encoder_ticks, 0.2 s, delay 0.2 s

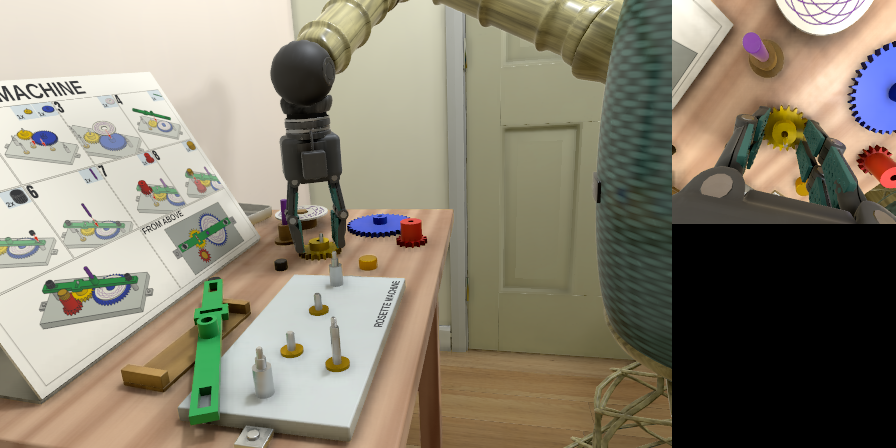R joints 120 23 64 119 -70 -66 -35, 574 47 30, 0 0 -100, -87 -50 0, 47. Torso joints 440. Camera 272 726 268, 36 -89 -29, -93 -35 -8
3419,2309,2775,3399,1251,1297,1652,47,440

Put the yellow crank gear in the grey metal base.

3419,2308,2774,3400,1250,1297,1653,24,440
